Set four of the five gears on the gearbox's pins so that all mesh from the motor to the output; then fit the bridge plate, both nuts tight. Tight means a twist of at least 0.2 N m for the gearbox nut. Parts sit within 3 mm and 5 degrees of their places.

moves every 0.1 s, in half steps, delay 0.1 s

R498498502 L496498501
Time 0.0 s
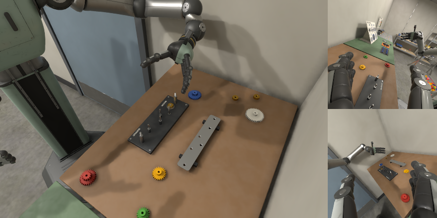C549 R403588315587516547540533414126t500425645i523574647m500574647r477574647e287620309 L497604377453516413414471541126t500576645i523426647m500426647r477426647e469596487

B504498504
B514492515
B527485530
R499504490 B538479542
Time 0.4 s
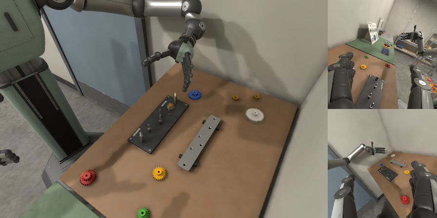C549 R407588314586516549542533416126t500425645i523574647m500574647r477574647e290620305 L498604379456516412412471539126t500576645i523426647m500426647r477426647e468597486

B547475551
B551474555
B551474555
B545477549
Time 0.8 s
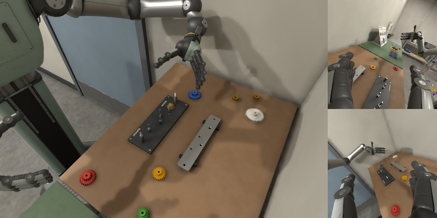C549 R429589301577516562555534423126t500425645i523574647m500574647r477574647e313620278 L509604379470516406408471524126t500576645i523426647m500426647r477426647e463597483

B537481541
B525486529
B513492516
hold
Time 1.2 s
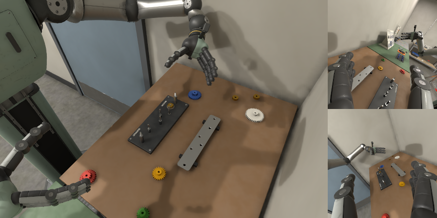C549 R446589295569516570563533430126t500425645i523574647m500574647r477574647e335620257 L517604382481516403405471514126t500576645i523426647m500426647r477426647e458597480

hold
hold
hold
hold
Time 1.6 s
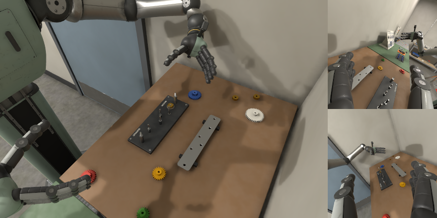C549 R445588297569516570563533430126t500425645i523574647m500574647r477574647e337620256 L516604383481516403405471514126t500576645i523426647m500426647r477426647e458597480

R499500496
hold
hold
hold
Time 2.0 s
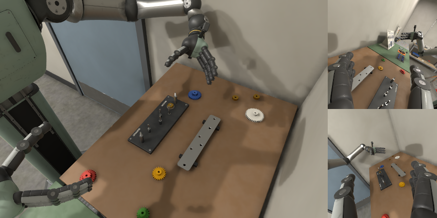C549 R446588296569516570563533430126t500425645i523574647m500574647r477574647e337620256 L517604383481516403405471514126t500576645i523426647m500426647r477426647e458597479

hold
Li500497499r500497499
Li500489495r500489495
Li500480489r500480489
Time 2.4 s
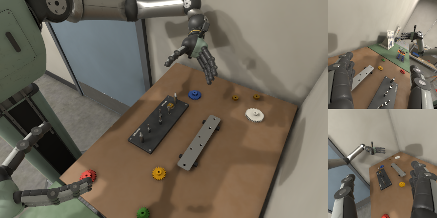C549 R446589296569516570563533430126t500425645i523574647m500574647r477574647e337620256 L517604383481516403405471514126t500576645i523425646m500426647r477425646e458597479

Li500481488r500481488
Li500483489r500483489
Li500489492r500489492
Li500493495r500493495
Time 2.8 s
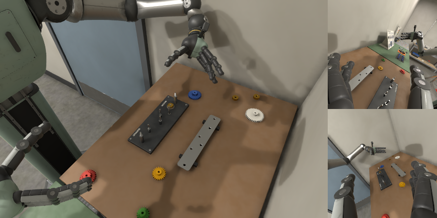C549 R446588296569516570563533430126t500425645i523574647m500574647r477574647e337620256 L517604383481516403405471514126t500576645i523403633m500426647r477403633e458597479

Li500497497r500497497
Lt500499500m500501500
L498508512502494498500t500496500m500504500
L500520526509486497500t500492500m500508500
L501530535513480496500t500490500m500510500
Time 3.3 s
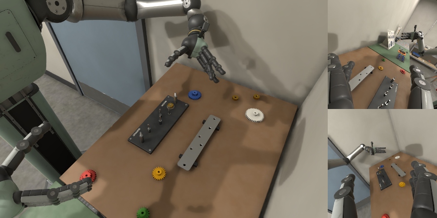C549 R446589296569516570563533430126t500425645i523574647m500574647r477574647e337620256 L517605383482517403405471512126t500574645i523401632m500427647r477401632e457597480

L503536535515476494500t500489500m500511500
L503540535517472494500t500491500m500511500
L501540533519470495500t500492500m500511500
L502540531519470495500t500494500m500511500
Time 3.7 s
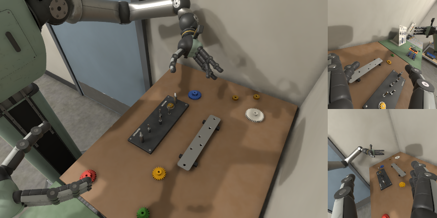C549 R446588296569516570563533430126t500425645i523574647m500574647r477574647e337620256 L519613391501528404404474492105t500563645i523401632m500440647r477401632e446603485

L502538531521470495500t500494500m500511500
L500536528521470497500t500494499m500511500
L500534524520470499500t500493499m500511500
L500534524520468501500t500492499m500505500
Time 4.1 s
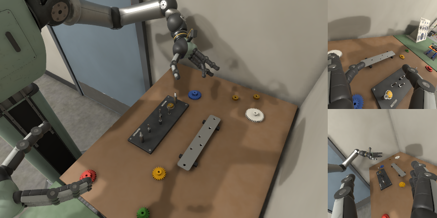C549 R446588296569516570563533430126t500425645i523574647m500574647r477574647e337620256 L520622398523541412408480467086t500556646i523401632m500453647r477401632e435609487

L500536524520468501500t500491500m500505500
L500536524520470501500t500491500m500504500
L501536522520470503500t500491500
L501538522520470503500t500501500m500502500
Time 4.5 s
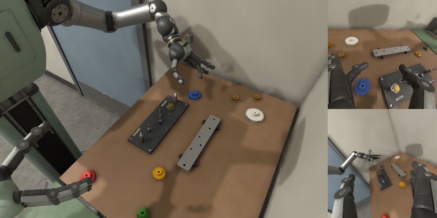C549 R446588296569516570563533430126t500425645i523574647m500574647r477574647e337620256 L521631404542554427419486443070t500548645i523401632m500460647r477401632e427613488

L502540525519470505500t500492500i500498498m500517497r500498498
L502540527519468507500t500499500i500496497m500501500r500496497
L502544527519470507500t500495500
L502544525517472507500t500496500m500493501
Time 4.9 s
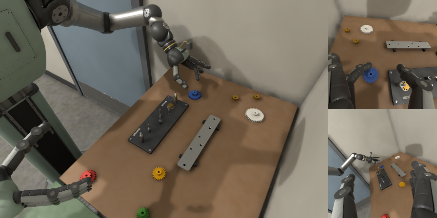C549 R446588296569516570563533430126t500425645i523574647m500574647r477574647e337620256 L522640409554565446435492425055t500542645i523401633m500470646r477401633e424614488

L503542523515476506500t500497500m500496500
L501538520513480506500
L502534516510486503500
L501522510506490503500
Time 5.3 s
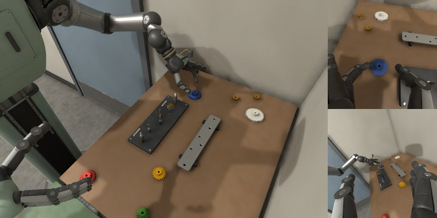C549 R446588296569516570563533430126t500425645i523574647m500574647r477574647e337620256 L523650415559573465450499414059t500539645i523398629m500463647r477398629e425615488

L499510504e506496501
hold
hold
hold
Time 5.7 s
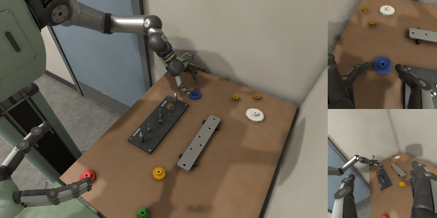C549 R446588296569516570563533430126t500425645i523574647m500574647r477574647e337620256 L524653416559574469454500411059t500539645i523398629m500463647r477398629e425614488

hold
L496498499
L496496499
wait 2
L502518498
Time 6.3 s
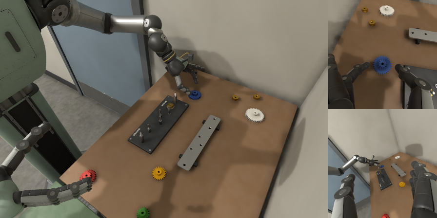C549 R446588296569516570563533430126t500425645i523574647m500574647r477574647e337620256 L524653416559574469454500411059t500539645i523398629m500463647r477398629e425614488

L507536497
L507536497
L502526500
L500514502
